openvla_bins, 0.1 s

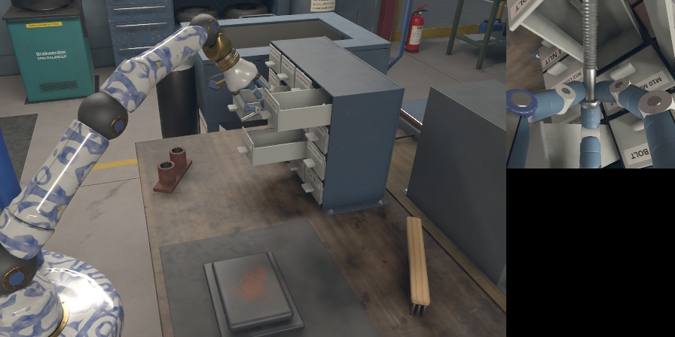R 32 -162 1172, 58 64 50, 63 -75 23, 8, tips 0 -13 145, 10 5 146, -10 6 145. Camera 729, 0 -85 -53

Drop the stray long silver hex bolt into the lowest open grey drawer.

128 128 128 128 128 128 0 128 128 128 128 128 128 128 128 128
